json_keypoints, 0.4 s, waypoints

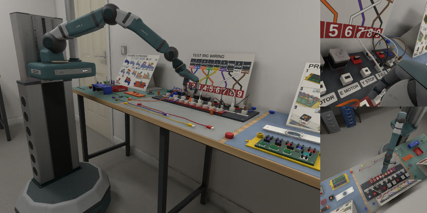R 659 423 79, -8 15 -99, 94 34 -3, 12, tips 15 28 124, 15 66 126, 6 43 74. Base. Camera 1158 -530 297, -57 77 -27, 80 60 3
{"arm": {"points": [669.5, 405.1, 196.9, 644.4, 417.6, 79.2, 674.3, 428.6, 78.3], "thumb": [15.3, 27.9, 124.3], "index": [15.4, 66.2, 125.8], "middle": [6.4, 43.5, 74.0]}, "base": [0.0, 0.0, 0.000]}

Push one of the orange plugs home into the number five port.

{"arm": {"points": [666.1, 408.8, 163.9, 640.4, 422.6, 46.4, 670.2, 433.3, 45.4], "thumb": [14.7, 28.0, 124.5], "index": [15.7, 65.9, 125.8], "middle": [6.4, 43.6, 73.8]}}
